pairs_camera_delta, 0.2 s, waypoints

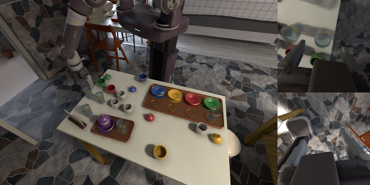R -435 -566 984, 4 67 74, -61 -57 55, 94. L -320 -49 768, 5 67 74, -89 -31 34, 94. Base. Camera 1433, -4 -67 -74

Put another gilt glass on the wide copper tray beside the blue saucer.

R: position x=+3 y=+1 z=-4 rotation rx=+0.2 ry=-0.1 rz=+0.1 | L: position x=+3 y=+2 z=-2 rotation rx=+0.2 ry=-0.2 rz=+0.1 | base forward=+0 left=+1 turn_left=+0.1
